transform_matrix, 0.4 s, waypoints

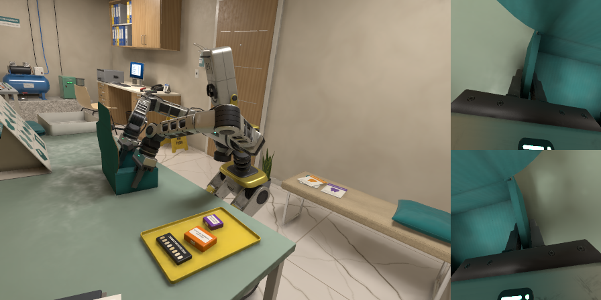R 514 -114 34, 40 1 -92, 1 -100 0, 18. L 515 114 35, 41 0 -91, 0 -100 0, 17. Base. Camera 748 975 476, -57 -76 -31, -82 57 10
right matrix: 0.918 0.009 0.396 0.514 0.007 -1.000 0.006 -0.114 0.396 -0.003 -0.918 0.034; gripper: 0.018
left matrix: 0.914 0.003 0.407 0.515 0.004 -1.000 -0.001 0.114 0.407 0.003 -0.914 0.035; gripper: 0.017
base: 0.000 0.000 0.000

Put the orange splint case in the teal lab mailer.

right matrix: 0.963 0.008 0.269 0.497 0.006 -1.000 0.009 -0.114 0.269 -0.007 -0.963 0.116
left matrix: 0.961 0.003 0.278 0.498 0.003 -1.000 0.002 0.115 0.278 -0.001 -0.961 0.116
